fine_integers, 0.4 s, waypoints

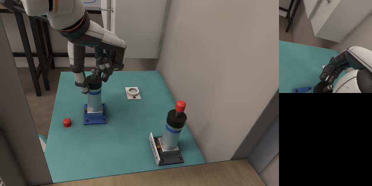R 580 -123 132, 1 0 -100, 46 89 1, 52, tips 21 30 177, 34 103 178, 9 103 178, -14 57 94, -30 55 84. Camera 663 -579 450, 8 79 -61, 99 -2 11
57981,-12322,13215,7390,30437,79,5198,2104,2960,17665,3409,10271,17835,921,10306,17781,-1386,5682,9357,-3011,5509,8434

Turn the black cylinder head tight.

57982,-12320,13215,7392,30439,78,3624,2118,3490,17667,3411,9167,17838,918,9421,17781,-1399,5731,9337,-2971,5495,8367
